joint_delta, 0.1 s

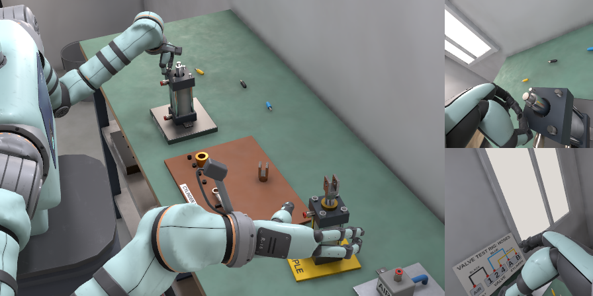R joints -26 77 43 129 70 -52 124, 410 -418 491, 72 57 -39, 63 -77 4, 81, tips 13 -10 103, 18 89 104, 3 90 105. L joints 2 28 23 109 38 -116 83, 358 536 166, 0 0 -100, -43 -90 0, 3, tips 16 -27 91, 16 -48 92, 5 -38 53. Torso joints 426. Base. Camera 161 -938 1066, 18 76 -62, 97 -25 -3

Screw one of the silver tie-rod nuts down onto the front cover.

R500500499499500501499500 L504499497498498499501497t500494497i501507497m500500500 B500500500
